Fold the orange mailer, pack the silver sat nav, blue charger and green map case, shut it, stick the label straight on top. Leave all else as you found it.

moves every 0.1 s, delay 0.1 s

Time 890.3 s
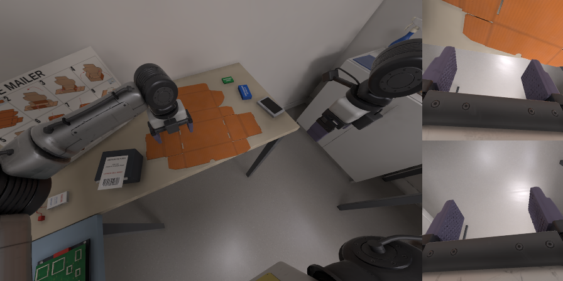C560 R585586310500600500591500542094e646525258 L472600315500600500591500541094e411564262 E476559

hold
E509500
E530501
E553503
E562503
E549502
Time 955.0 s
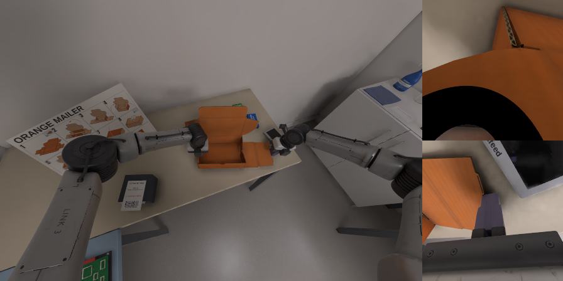C560 R581670330470595499595530503000e638591270 L487669328500600501600500503009e427587285 E491560

R493495499500499519500
R492494499499499518500
R491493498499499515500
R489492498500500511500
R486491498
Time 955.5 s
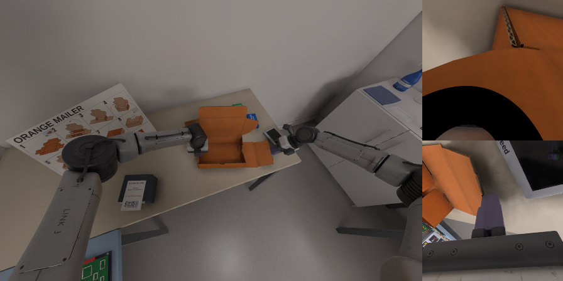C560 R579666330445584498584555502000e641593266 L487669328500600501600500503009e427587285 E491560

R483487497500499500500
R483475498500499496500
R483465498500499495500e500483506
R478460498500500495500
R471460498500500495500
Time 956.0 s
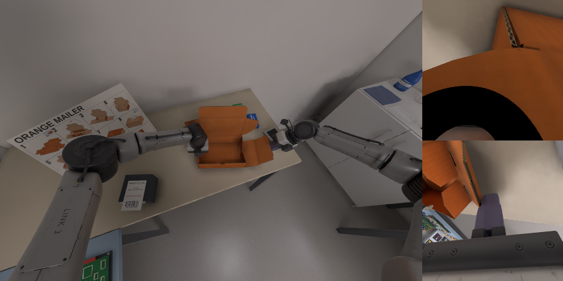C560 R570653329449586498586551503000e641587268 L487670328500600501600500503009e427588285 E491560

R462465498500500496500
R460472498500500497500
R474484498
R491494499
hold
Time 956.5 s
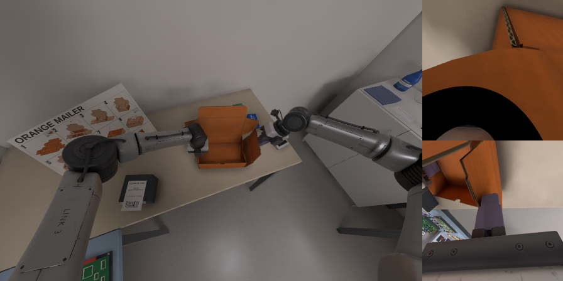C560 R555641329454589498588547503000e636584275 L487670328500600501600499503009e427588285 E491560

hold
hold
R495508498500500500535
R488515498500500500540
R486517498500500500540
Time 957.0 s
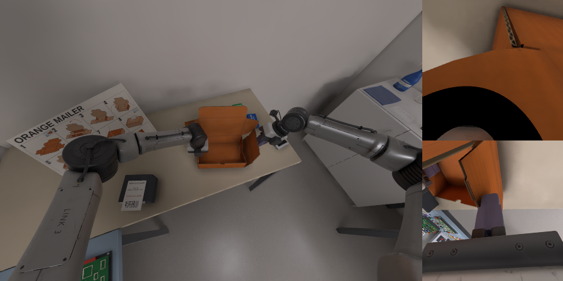C560 R553643329453588498588547503001e634586276 L487670328500600501600500503009e427588285 E491560

R489514498500500500540
R490512498500500500540e493503507
R490512498500500500540
R490511499500500499540
R491511498500500497535
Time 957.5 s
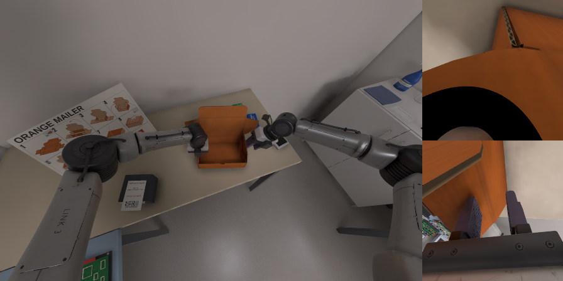C560 R547649328453589499588547503046e631588280 L487669328500600500600500503009e427587285 E491560

R490511498500499496500
R489511498500499496511
R490509498500500493500
R491507499500500490500
R492505499500500488500
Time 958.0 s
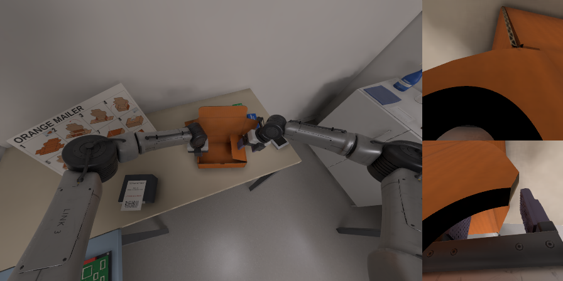C560 R542654328463593499593537504066e625589285 L487669328500600500600500503009e427587285 E491560

R494505499500500487488
R494505498500500485500
R494506498501500482500
R494505498501500481500e472492520
R494505498500500483492
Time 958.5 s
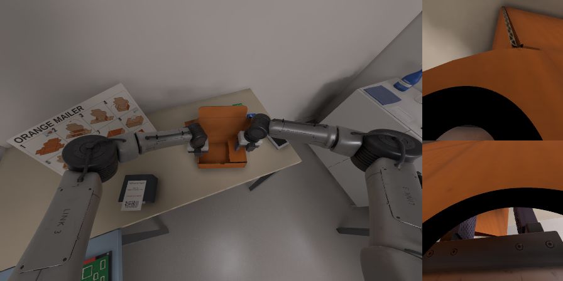C560 R539656328490600500599510504054e614587293 L487669328500600500600500503009e427587285 E491560

R497511499500500489500
R501518499500500495493
R504523498
R503524498500500500496
R504522498
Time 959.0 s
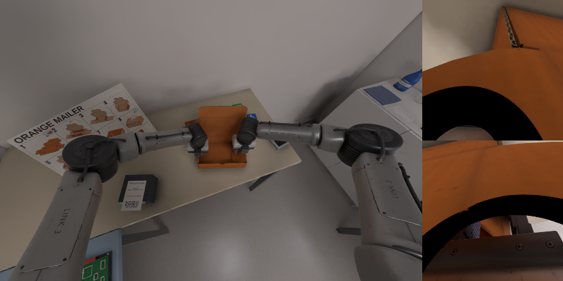C560 R538663328500600500600500503037e608590296 L487669328500600500600500503009e427587285 E491560

R503517497500500500497
R503510498
R502505498500500500466
R504500499
R505498499
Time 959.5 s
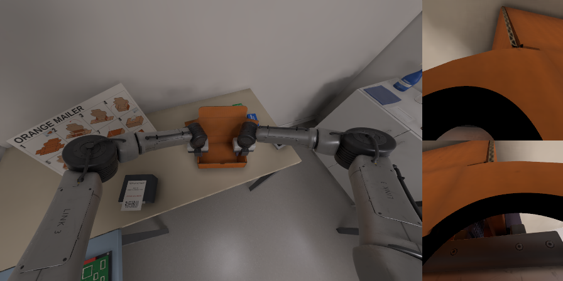C560 R540668328500600500600500503027e609592295 L487669328500600500600500503009e427587285 E491560

R506497499
R506496499
R505496499
R504496499
hold
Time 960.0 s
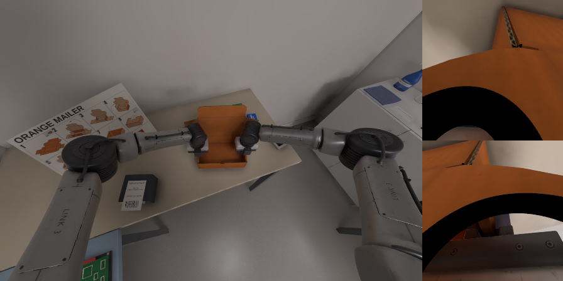C560 R542666328501600500600499503009e611591294 L487669328501600500600499503009e427588285 E491560

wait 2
R500499499500499502497
hold
R500504499
R500509499
R500512499500500501508
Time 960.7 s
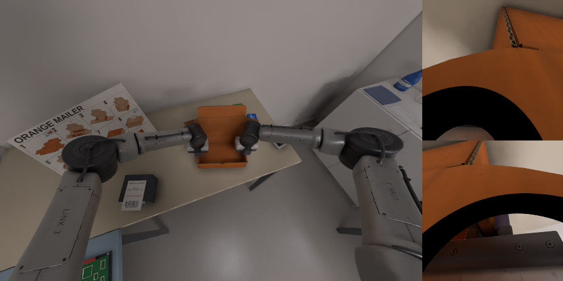C560 R542667328500600500600500504009e610592294 L487669328501600500600499503009e427588285 E491560

R500511498
R500512498500499500508
R500512497
R500513497
R500515497499500500500e496504501
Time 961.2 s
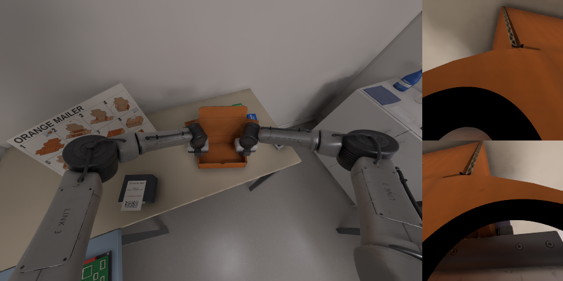C560 R542669329500600501600500504010e610593294 L487669328500600500600500503009e427588285 E491560

R500517497
R500519497
R500520497
hold
hold
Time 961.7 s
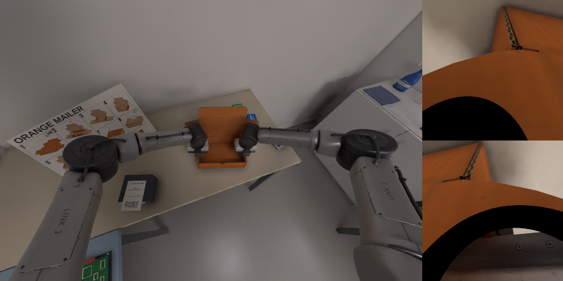C560 R542670329500600501600500503010e609593294 L487670328500600500600500503009e427588285 E491560

R500518496
R500511496
R500503497
R500502497
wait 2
R499501497 L500505496
R499500498 L500501496
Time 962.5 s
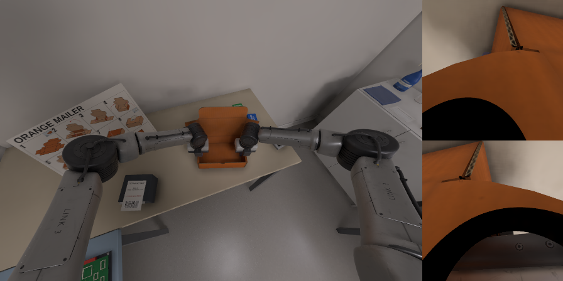C560 R542669329500600500600500503010e610592294 L487669328500600500600500503009e427588285 E491560

R499500499500499500500 L500500497
R499500503500498500500 L500500499500499500500
R499500508500497500500 L499500501500498500500
R498501511500496500500 L499500502500497500500
R497501514500495500500 L498500503500496500500
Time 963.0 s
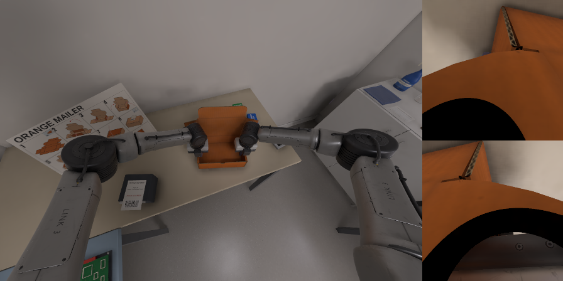C560 R542669330500600500600500507010e609592295 L487669328500600500600500507009e427587285 E491560

R496501516500494500500 L498501504500495500500
R495500519500492500500 L498501504500494500500
R495501521500491499500 L498500504500493500500
R494501522500491500500 L498500505500492500500
R493501523501491500500e483497508 L498500506500492500500
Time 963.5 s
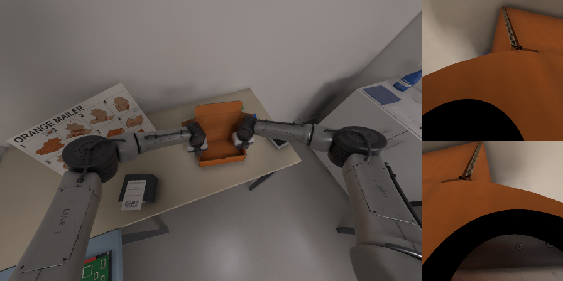C560 R539669340500600500598500520010e602593298 L485669330500600500598500520009e427588285 E491560

R493501524501491500500e482497508 L499500506500491500500
R493501524500490500500e481500507 L499500506500491500500
R492500522500491500500e481504506 L499500505500492500500
R492501521500491500500e479505506 L499500505500492500500
R493501519500492500500e481503505 L499500505500493500500
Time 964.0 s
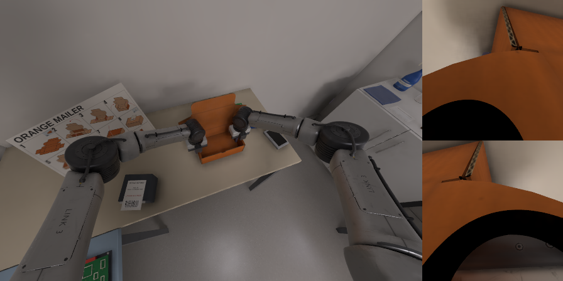C560 R536669352500600500593500536010e592593302 L484669333499600500593500536009e428589285 E491560

R494501517500493500500 L500500505500494499500
R495501514501494500500 L500501504500495499500
R495501511501495500500 L500500503500496500500
R496501508500497500500 L500500502500497500500
R497501505500498500500
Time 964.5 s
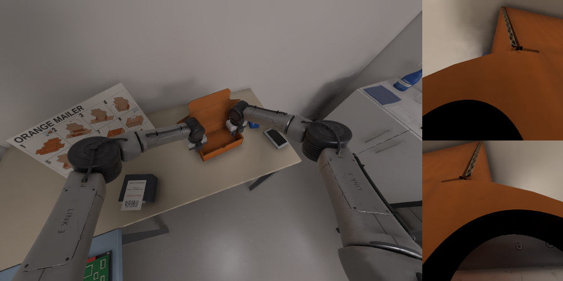C560 R533669360500600500588500547010e585594304 L484669335500600500589500546009e429589285 E491560

hold
L501500500
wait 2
R500501499 L501500499
R501501498 L502500498 B501500501
R503501496 L504500497 B503500502
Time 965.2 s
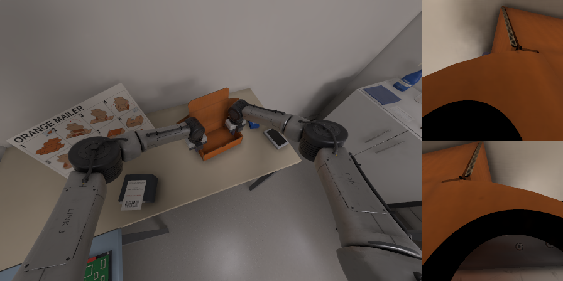C560 R533669360500600500588500548010e585594304 L484669335500600500588500548009e429589285 E491560

R504501494 L505500496 B504500503
R506501493500501500500 L507500495500502500500 B506501504
R508501491 L508500493e504496502 B507502505
R509501489500501500500 L509500492500502500500 B509502506
R510501488500501500500 L510500491500503500500 B510501507
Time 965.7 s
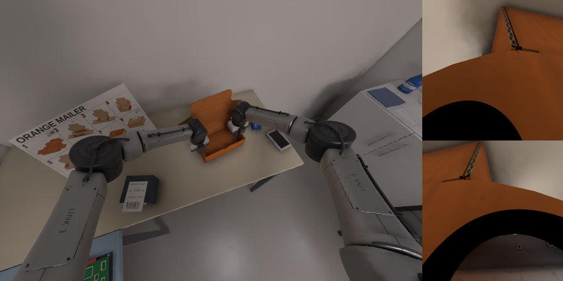C560 R537669357500600500589500546010e590594302 L487669332500600500589500546009e430588286 E491560

R512501487500502500500 L512500490 B512501507
R513501486 L513500489500503500500 B513502508
R513501484500502500500 L513500488 B514503509
R513501483 L513500486500503500500 B514502509
R514501482499502500500e519496493 L514500485500503500500 B515502510
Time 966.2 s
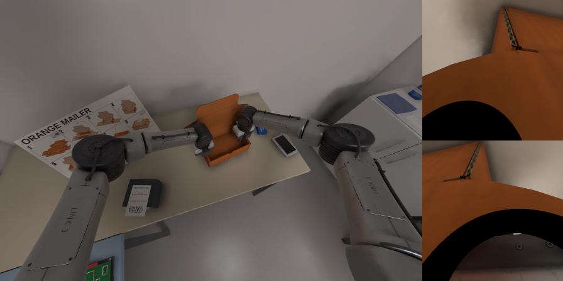C560 R543669349500600500590500544010e601593299 L493669326500600500590500544009e432588286 E491560

R516501481499502500500e520495492 L516500485500503500500 B516502510
R515501480500503500500e521495491 L514500485500504500500 B517502511
R515501480 L515500484 B517502511
R515501479500502500500 L515500483500503500500 B517502511
R515501479500502500500 L514500483500504500500 B517502511
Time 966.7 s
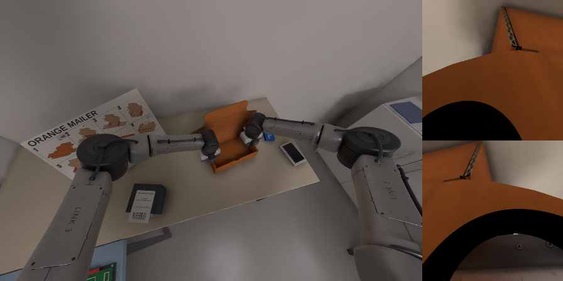C560 R552669339500600500591500540010e611590294 L501669318500600500592500540009e434588287 E491560

R515501479500503500500 L514500484 B517501511
R514501479 L513500484500504500500e506498501 B517501511
R514501479499502500500 L514500483e509497502 B517502510
R512501480499502500500 L512500484500503500500 B516501510
R511501481500502500500 L511500485500503500500 B515500510
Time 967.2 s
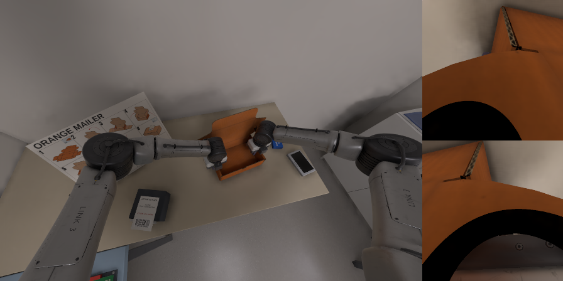C560 R559669329500600500593500537010e621589288 L508669310500600500593500537009e438587287 E491560

R512501481500502500500 L512500485500503500500 B515501510
R511501482500502500500 L511500485500503500500 B514501509
R508501484 L508500487500503500500 B513500508
R509501485500501500500 L509500488 B512500507
R508501486500501500500 L508500489500503500500 B511501507
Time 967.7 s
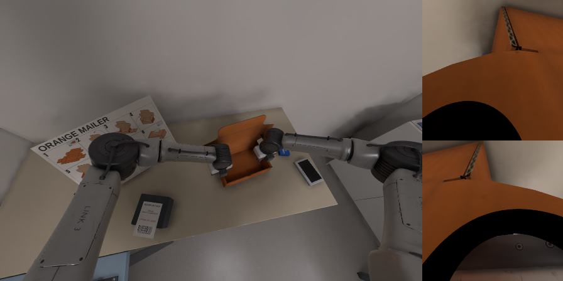C560 R565669320500600500594499534010e628589282 L513669303500600500594500534009e440588288 E491560

R506501488499502500500 L506500491 B509501506
R504501490 L505500492 B507500505
R504501491 L505500493500502500500 B506500504
R504501493e504497497 L505500494 B505500503
R501501495e502497499 B504500502
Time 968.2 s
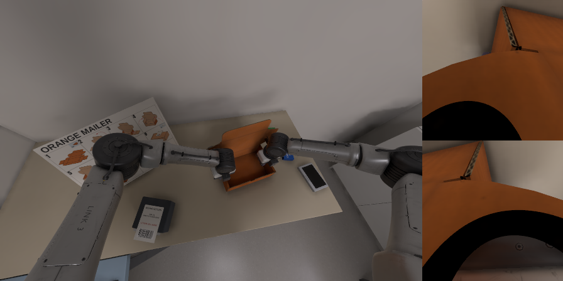C560 R567669315500600500595500532010e632588279 L515669299500600500595500532009e442588288 E491560

R500501497500500500500e501497500 L501500498
hold
hold
hold
R500501500500500500514 L501500500500501500515
hold
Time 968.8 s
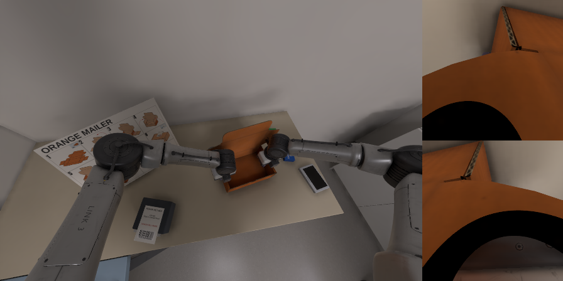C560 R568669315500600500595500532010e632587279 L515669299500600500595500532009e442588288 E491560

hold
hold
hold
hold
hold
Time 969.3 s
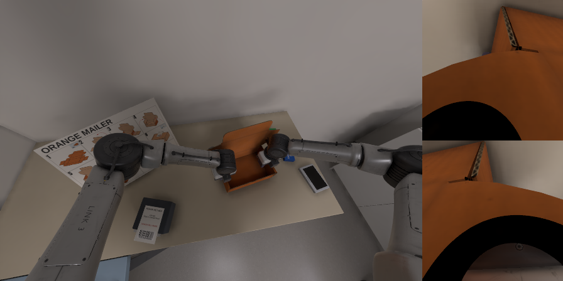C560 R567669315500600500595500532024e632587279 L515669299500600500595500532010e442588288 E491560

hold
hold
hold
hold
R500497500 L499497500
R500490500 L499491500
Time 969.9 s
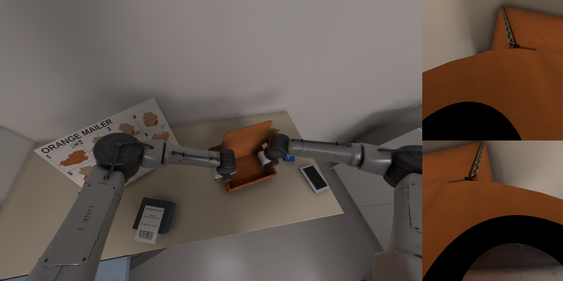C560 R567669315500600500595500532024e632587279 L515669299500600500595500531024e442588288 E491560

R500478500 L500479500
R501466500500500500540 L500467501500500500516
R506462501500500500540 L496461499
R513465503500500500540 L490462496e485473501
R525475505500500500540 L479468490e477473499
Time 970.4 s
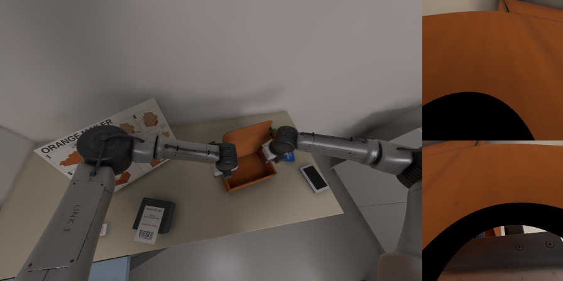C560 R570653315500600500595500532035e636581275 L513653298500600500595500531034e438578288 E491560

R538486506500499500540e519490477 L469475484
R548497501499499500540e522489471 L459480479
R550503493500499500540 L455483477499500499500
R550509484500499500532 L455486477
R548510476500498500500 L456486477
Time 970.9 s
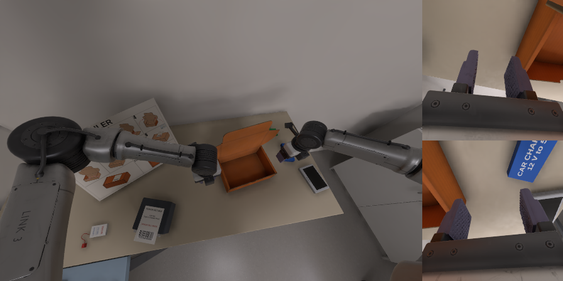C560 R593651314500600500594500534080e648577259 L493642288501600500595499531040e416568283 E491560

R548511473 L464488481
R548512472500499500500 L474492487
R547512472499499500500 L486496493
R545510474500499500500 L494499497
R537508479500499500500
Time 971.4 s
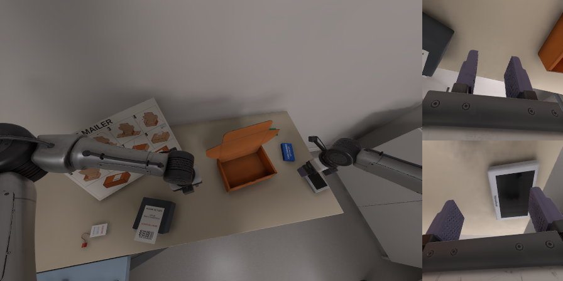C560 R618657300499600500593501536094e656575237 L482638281501600500595499531040e404565278 E491560

R526506485
R514504492
hold
hold
hold
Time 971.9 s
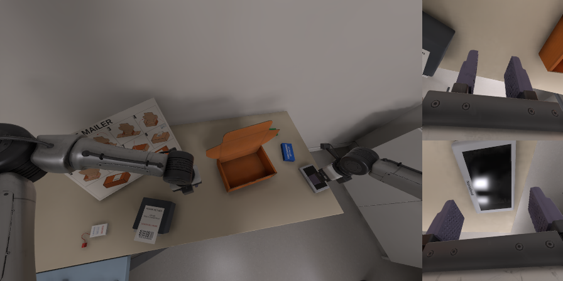C560 R625659296499600500593501536094e658574231 L482638281501600500595500531040e404565278 E491560

hold
hold
R500500501
R499500502
hold
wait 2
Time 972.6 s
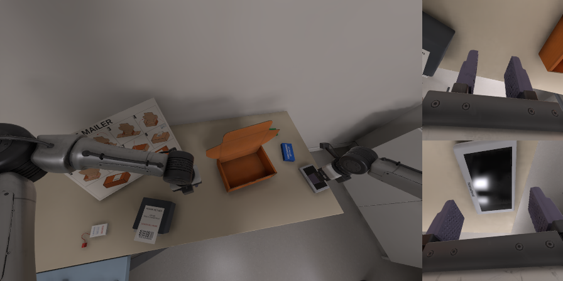C560 R625659296499600500593501536094e658574232 L482638281501600500595500531040e404565278 E491560

R500508498500501500500
R499517497500502500500
R498524497500503500500
R498525498
R499521499500501500500
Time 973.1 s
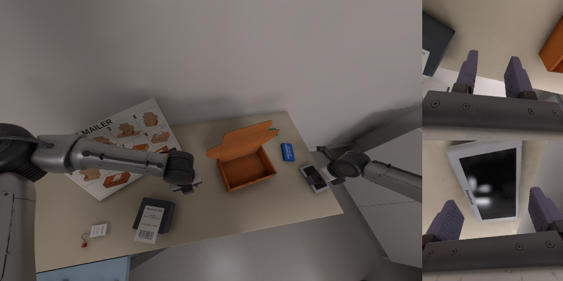C560 R624667295500600500594500533094e657575236 L482638281500600500595500531040e404565278 E491560

R500514499
R500507500
hold
hold
R500499500500500500492
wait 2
